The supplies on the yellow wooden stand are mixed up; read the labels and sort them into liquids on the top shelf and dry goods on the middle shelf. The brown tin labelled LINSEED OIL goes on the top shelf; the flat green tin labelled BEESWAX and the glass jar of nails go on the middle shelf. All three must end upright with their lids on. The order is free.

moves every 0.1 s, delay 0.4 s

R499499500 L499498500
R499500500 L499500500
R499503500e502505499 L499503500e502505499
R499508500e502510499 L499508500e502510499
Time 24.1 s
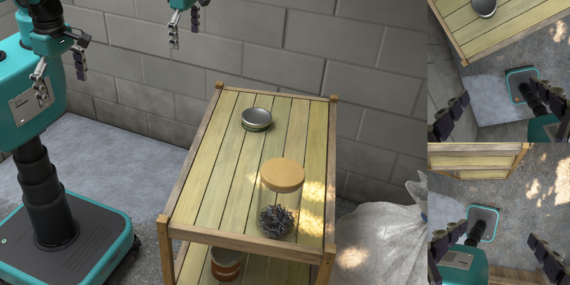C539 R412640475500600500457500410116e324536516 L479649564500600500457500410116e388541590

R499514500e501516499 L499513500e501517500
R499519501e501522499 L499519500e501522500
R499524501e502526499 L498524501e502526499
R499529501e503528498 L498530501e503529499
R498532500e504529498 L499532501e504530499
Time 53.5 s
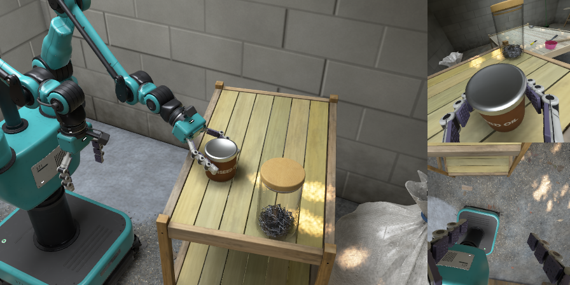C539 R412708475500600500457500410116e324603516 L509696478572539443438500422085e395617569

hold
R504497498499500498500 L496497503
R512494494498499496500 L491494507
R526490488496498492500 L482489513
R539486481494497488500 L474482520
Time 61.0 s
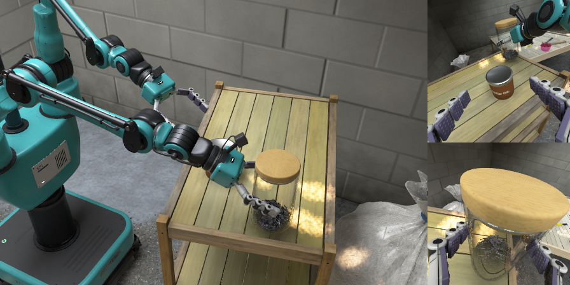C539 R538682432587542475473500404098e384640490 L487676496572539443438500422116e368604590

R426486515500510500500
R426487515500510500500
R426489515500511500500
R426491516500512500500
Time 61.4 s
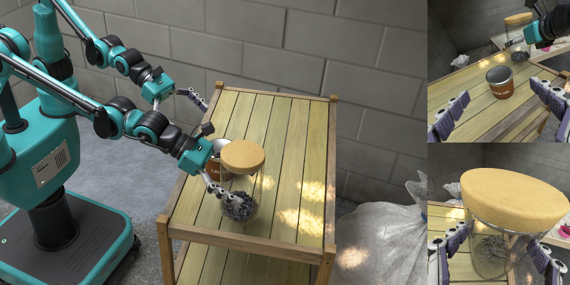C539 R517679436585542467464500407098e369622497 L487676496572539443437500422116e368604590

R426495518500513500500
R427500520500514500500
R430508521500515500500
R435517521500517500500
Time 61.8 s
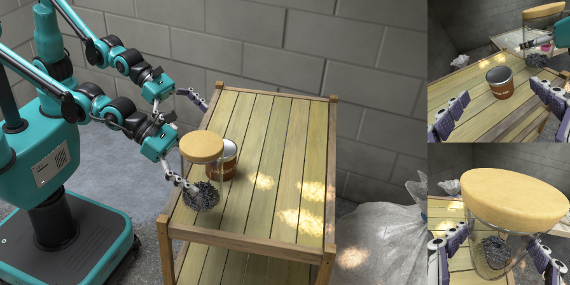C539 R494675440581542458454500411098e352611505 L487676496572539442437500422116e368604590

R444530519500518500500
R453541517500519500500
R464552514500520500500
R473560512500521500500
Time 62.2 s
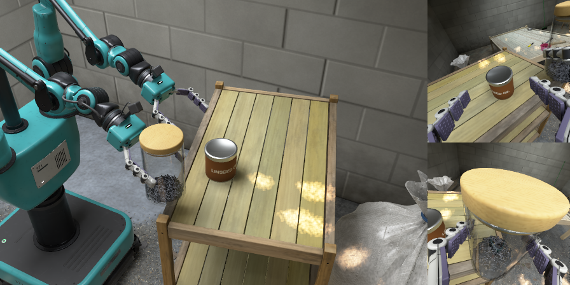C539 R471676446574542447441500419098e335605512 L487676496572539443438500422116e368604590

R481566510501520501500
R487569509501520501500
R491571508501519501500
R494572507501519500500
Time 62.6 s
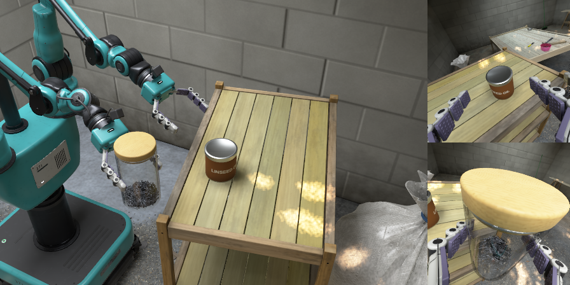C539 R455688451562541433426500432098e334604514 L487676496572539443438500422116e368604590

R498572506501518500500
R501572505501517501500
R507571504501514501500
R513568502501511501500
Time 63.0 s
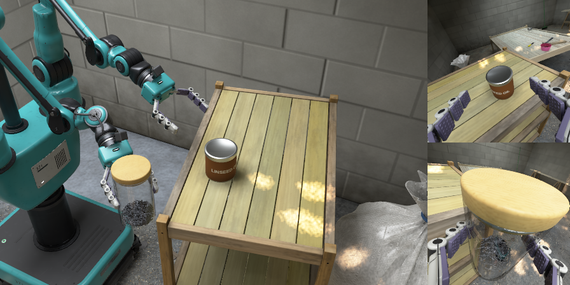C539 R451710454546541421414500450098e357612513 L487676496572539443438500422116e368604590

R521557502501504500500
R530544501501497500500
R541529500501489500500
R552517498501483500500
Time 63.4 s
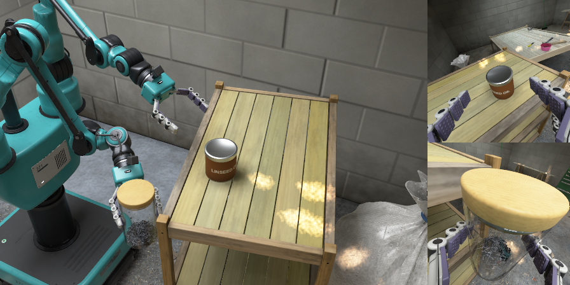C539 R451733455531541414406500467098e381629514 L487676496572539443438500422116e368604590

R562509494501480500500
R567505491501480500500
R567503489500482500500
R562502488500485499500
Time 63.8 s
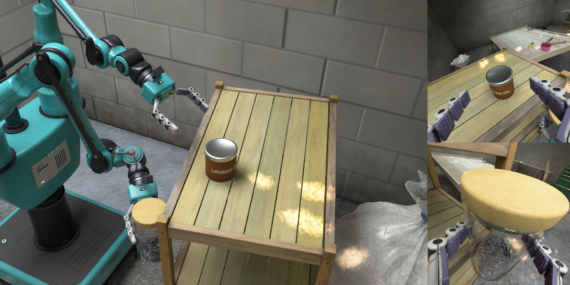C539 R460750455530542414406500467098e393644513 L487676496572539443438500422116e368604590

R551502489500488499500
R540503490500491499500
R529504492500494500500
R521505494500496500500
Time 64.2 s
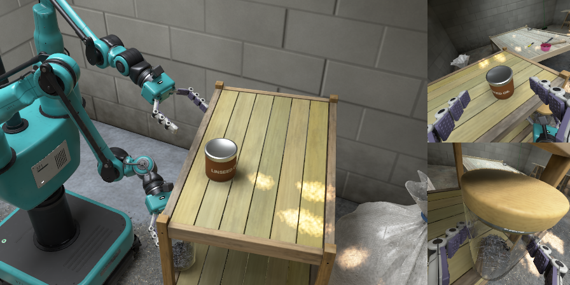C539 R480754453547543423415500448098e396649509 L487676496572539443438500422116e368604590

R514506497500497500500
R508505498
hold
R501500500
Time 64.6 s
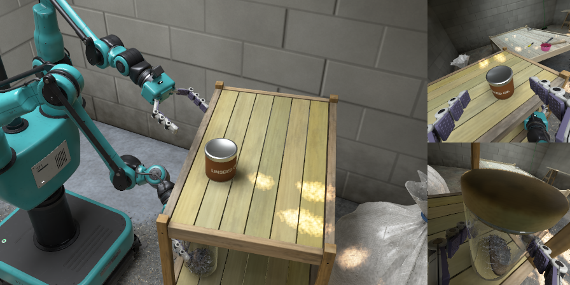C539 R495756449555542428421500439098e398655505 L487676496572539443438500422116e368604590

hold
hold
hold
hold
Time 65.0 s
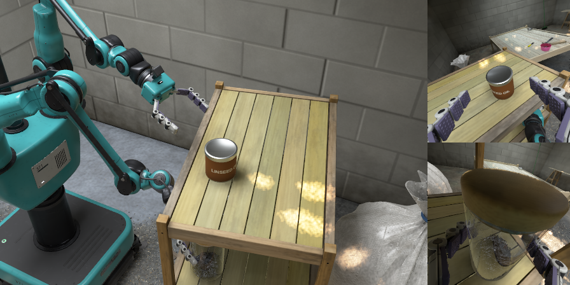C539 R499758448557542430422500437098e399658504 L487676496572539443438500422116e368604590

R499497500
hold
hold
hold
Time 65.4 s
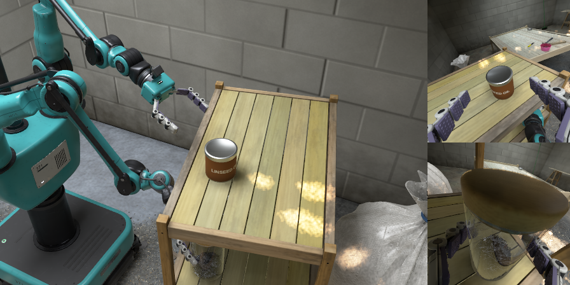C539 R499758448557542430422500437098e399658504 L487676496572539443438500422116e368604590

hold
R499497501
hold
hold
R499497501500500500518
R499498500
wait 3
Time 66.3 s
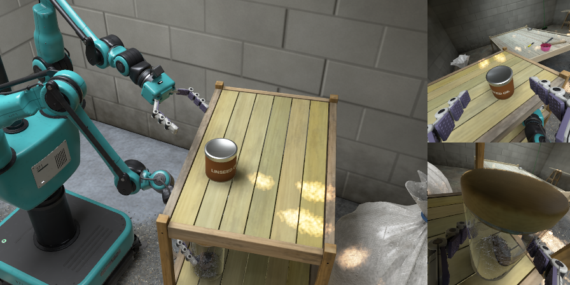C539 R499758448557542430422500437098e399658504 L487676496572539443438500422116e368604590

R497498504
R493498509
R486496518
R480494525
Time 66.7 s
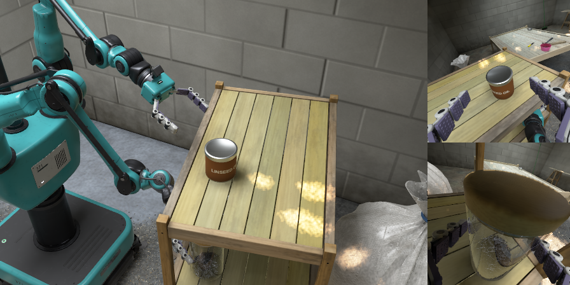C539 R499758448557543430423500437116e399658504 L487676496572539443438500422116e368604590

R475491530
R473488532501500501500
R471484535503500502500
R469477538505500504500
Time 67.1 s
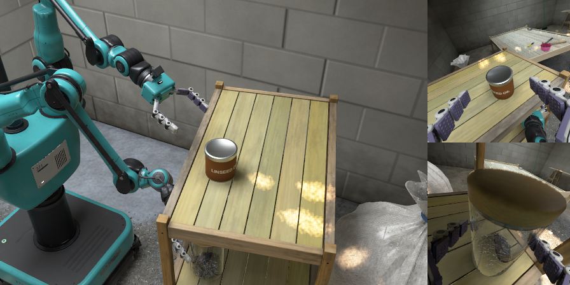C539 R497758450557543430423500437116e399657505 L487676496572539443438500422116e368604590

R468473539506500505500
R468471538506500505500
R472474532506500505500
R478479525505500504500
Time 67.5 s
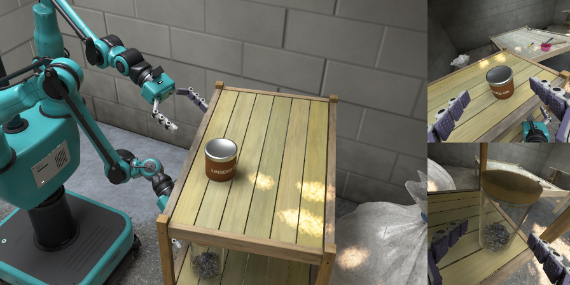C539 R489755460557544430423500437116e397651510 L487676496572539443438500422116e368604590

R486485516
R492491509
R497495504501500501500
hold
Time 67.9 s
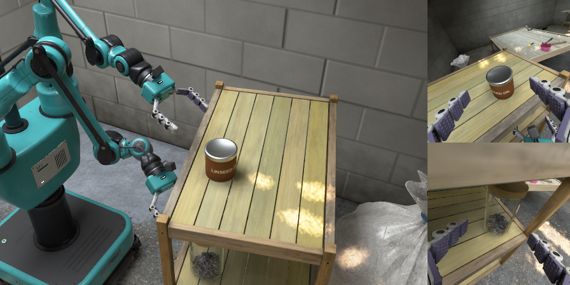C539 R479747472555551434423500436116e389638516 L487676496572539443438500422116e368604590

hold
hold
hold
hold
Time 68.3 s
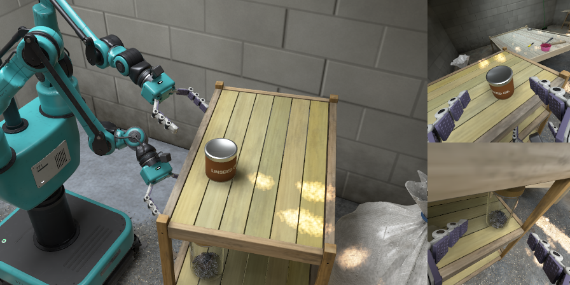C539 R476744476554554435423500436116e385633518 L487676496572539443438500422116e368604590

hold
hold
hold
hold
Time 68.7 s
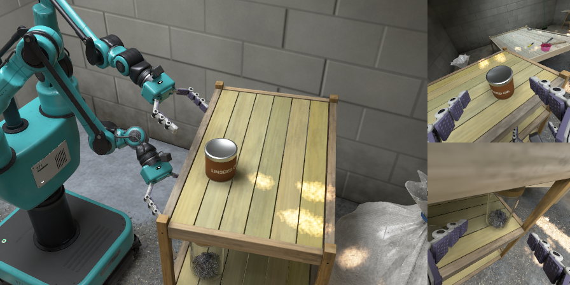C539 R476744476553555435423500436116e385633518 L487676496572539443438500422116e368604590

hold
hold
hold
hold
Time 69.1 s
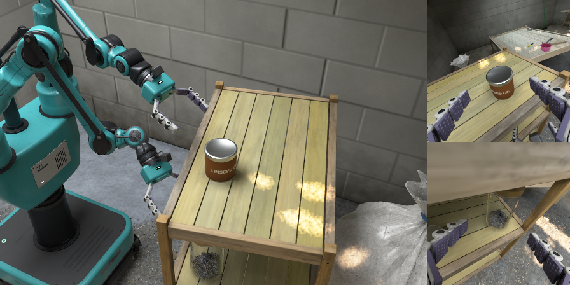C539 R476744476553555435423500436116e385633518 L487676496572539443438500422116e368604590

done
